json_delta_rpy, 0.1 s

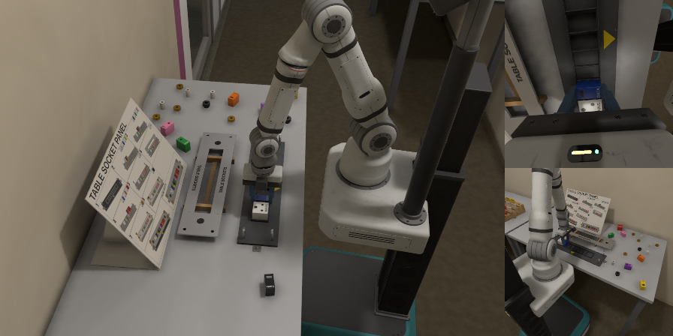R 346 133 42, 0 0 -100, -99 -10 0, 44. Base. Camera 179 1176 1145, 14 -72 -68, -98 -20 1

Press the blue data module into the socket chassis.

{"arm": {"position": {"x": -0.1, "y": 0.0, "z": -1.7}, "grip": 0.30}}
